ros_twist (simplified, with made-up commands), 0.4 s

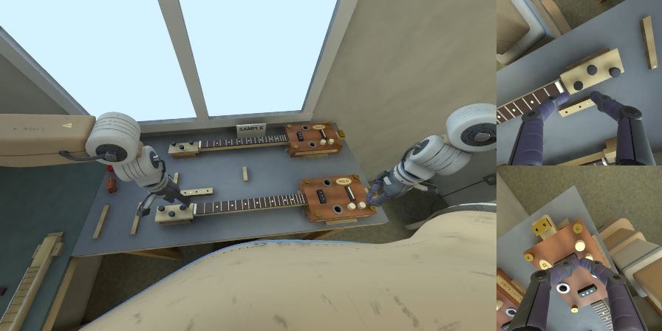R 183 -462 124, 0 0 -100, -75 66 0, 0, tips 0 -7 145, 0 7 146. L 329 161 113, 0 0 -100, 52 85 0, 32, tips 0 25 146, 0 -24 147. Base. Head -14 57. Camera 82 -20 645, 52 -13 -84, -25 -97 0

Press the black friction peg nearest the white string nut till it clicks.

right_twist: {linear: {x: 0.000, y: 0.000, z: 0.000}, angular: {x: 0.00, y: 0.00, z: 0.00}}
right_gripper: {position: 0.000}
right_thumb: {thumb_x: 0.000, thumb_y: 0.000, thumb_z: 0.000}
right_index: {index_x: 0.000, index_y: 0.000, index_z: 0.000}
left_twist: {linear: {x: 0.000, y: -0.001, z: -0.006}, angular: {x: 0.00, y: 0.00, z: 0.00}}
left_gripper: {position: 0.032}
left_thumb: {thumb_x: 0.000, thumb_y: 0.000, thumb_z: 0.000}
left_index: {index_x: 0.000, index_y: 0.000, index_z: 0.000}
cmd_vel: {linear: {x: 0.000, y: 0.000}, angular: {z: 0.000}}
head: {pan: 0.00, tilt: 0.00}
